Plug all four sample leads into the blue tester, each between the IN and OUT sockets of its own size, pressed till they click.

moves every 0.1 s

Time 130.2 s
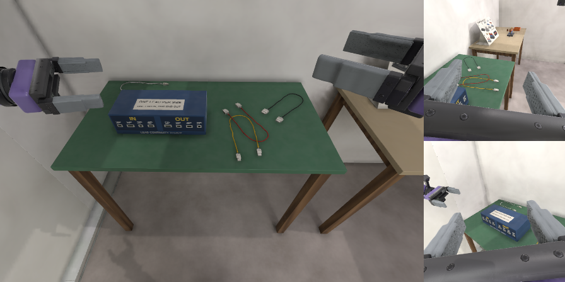C547 R542526320429507570570498571094e634564231 L443550340595512531528521406094e366573248

R500500500500500500460 L500500500500500500460
R499503502497501501460 L498495505502497498460
R498508506492501502465 L495488512506493496462
R497514510486502503500 L491480520510488493500
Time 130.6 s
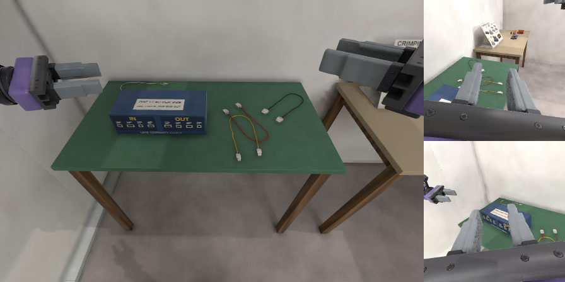C547 R542527321429510570571503571038e634563231 L442547342593508535533524408038e366573248

R496518513482503503500 L488475525512485491500
R495520514479504503500 L485473528514484491500
R495521515478504504500 L484473528515483492500
R496522515477505504500 L482475526516482494500
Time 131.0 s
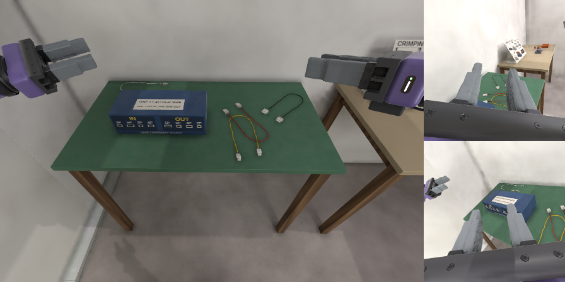C547 R540534326431524569573523565038e633558235 L437538352585491552552534421038e366573248

R496523515477506504500 L482478524516482496500
R496524514477507504500 L480481521516482499500
R496524513477507503500 L480483520515482501500
R495525513478508503500 L479485518515482503500
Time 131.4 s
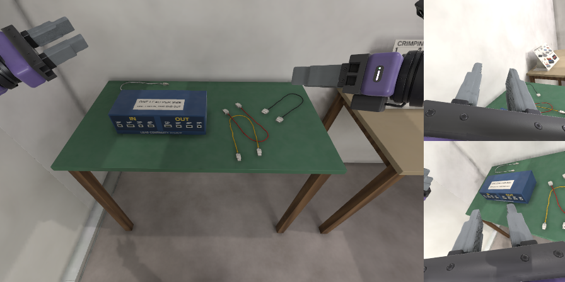C547 R539543331435540565576542550038e631552240 L430532359572479566567546442038e366573248

R496525512478509503500 L479487517514482504500
R496525512478510503500 L479488516514482505500
R497525511478510502500 L478489515513482506500
R496524510478511502500 L478491514512482507500
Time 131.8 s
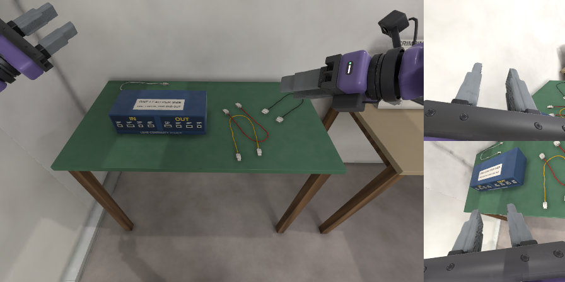C547 R537552335441555559579555527038e628546245 L423527365558472576573559465038e366573249

R496525509479512501500 L477493513511481508500
R496525508479513501500 L477494512510481509500
R497525508480513500500 L477494511510481510500
R498523507481513500500 L478495510508482510500
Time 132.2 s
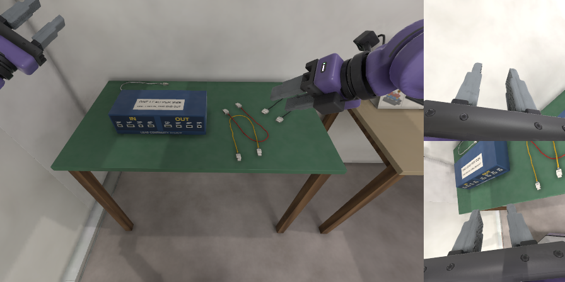C547 R536559337448567553580560503038e624539251 L416526369545468583572568487038e367573248

R498521506483513500500 L480496508507483510500
R497521505484512500500 L481498508506484510500
R497521505484513499500 L481498507505483511500
R497523505483515498500e483485516 L478499507505482513500
